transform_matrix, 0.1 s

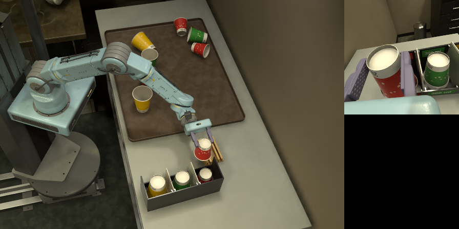R 767 -112 1044, 57 -82 -8, -82 -57 -1, 51. Base. Camera 831 -904 2335, -12 56 -82, 96 29 5
matrix: 0.032 -0.822 0.569 0.767 -0.071 -0.570 -0.819 -0.112 0.997 -0.014 -0.076 1.044; gripper: 0.051
base: 0.000 0.000 0.000

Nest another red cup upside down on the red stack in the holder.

matrix: 0.033 -0.822 0.569 0.767 -0.056 -0.570 -0.820 -0.118 0.998 -0.005 -0.065 1.046
